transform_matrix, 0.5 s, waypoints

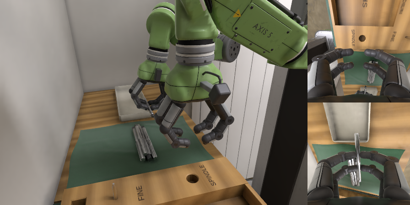R 466 -33 54, 23 -1 -97, -97 0 -23, 5, tips 18 -12 130, 18 9 130, -18 10 130, -18 -11 130. L 427 221 96, 0 0 -100, 100 0 0, 22, tips 18 19 131, 18 -19 130, -18 -19 130, -18 19 130. Base. Camera 554 516 314, -18 -90 -40, -98 22 -5
right matrix: -0.006 -0.974 0.228 0.466 -1.000 0.004 -0.010 -0.033 0.009 -0.228 -0.974 0.054; gripper: 0.005; thumb: 0.018 -0.012 0.130; index: 0.018 0.009 0.130; middle: -0.018 0.010 0.130; ring: -0.018 -0.011 0.130
left matrix: -0.004 1.000 -0.001 0.427 1.000 0.004 0.000 0.221 0.000 -0.001 -1.000 0.096; gripper: 0.022; thumb: 0.018 0.019 0.131; index: 0.018 -0.019 0.130; middle: -0.018 -0.019 0.130; ring: -0.018 0.019 0.130
base: 0.000 0.000 0.000

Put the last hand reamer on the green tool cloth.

right matrix: 0.019 -0.935 0.355 0.493 -1.000 -0.019 0.006 0.064 0.001 -0.355 -0.935 0.046; gripper: 0.000; thumb: 0.018 -0.007 0.128; index: 0.018 0.003 0.126; middle: -0.018 0.002 0.126; ring: -0.018 -0.002 0.126
left matrix: -0.004 1.000 -0.001 0.426 1.000 0.004 -0.001 0.222 -0.001 -0.001 -1.000 0.095; index: 0.018 -0.020 0.131; middle: -0.018 -0.020 0.131; ring: -0.018 0.020 0.131
